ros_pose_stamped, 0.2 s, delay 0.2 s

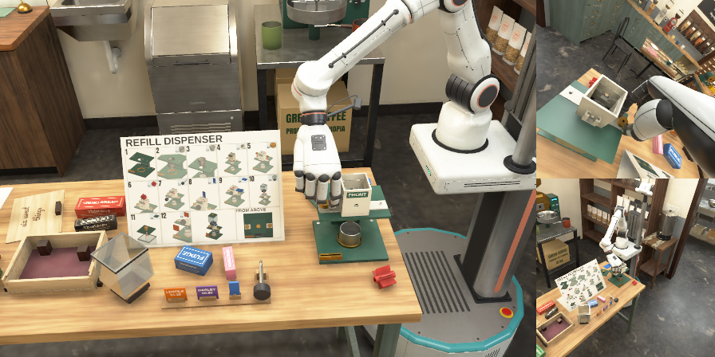R 540 346 155, -1 0 -100, 0 100 0, 0, tips 6 50 177, 36 79 178, 9 63 99, -14 59 88, -30 58 80. Base. Camera 705 1273 940, -2 -80 -61, -100 5 -3
pose: {position: {x: 0.5405, y: 0.3460, z: 0.1549}, orientation: {x: 0.002, y: -1.000, z: 0.002, w: 0.006}}
gripper: {position: 0.0000}
thumb: {thumb_x: 0.0056, thumb_y: 0.0505, thumb_z: 0.1765}
index: {index_x: 0.0364, index_y: 0.0789, index_z: 0.1783}
middle: {middle_x: 0.0093, middle_y: 0.0631, middle_z: 0.0992}
ring: {ring_x: -0.0137, ring_y: 0.0586, ring_z: 0.0885}
little: {little_x: -0.0304, little_y: 0.0579, little_z: 0.0797}
base: {forward: 0.0000, left: 0.0000, turn_left: 0.000}

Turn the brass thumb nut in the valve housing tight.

pose: {position: {x: 0.5403, y: 0.3462, z: 0.1549}, orientation: {x: 0.002, y: -1.000, z: 0.002, w: 0.006}}
thumb: {thumb_x: 0.0223, thumb_y: 0.0544, thumb_z: 0.1747}
index: {index_x: 0.0260, index_y: 0.0768, index_z: 0.1758}
middle: {middle_x: 0.0093, middle_y: 0.0630, middle_z: 0.0983}
ring: {ring_x: -0.0137, ring_y: 0.0586, ring_z: 0.0878}
little: {little_x: -0.0300, little_y: 0.0580, little_z: 0.0798}
base: {forward: -0.0002, left: 0.0001, turn_left: 0.000}
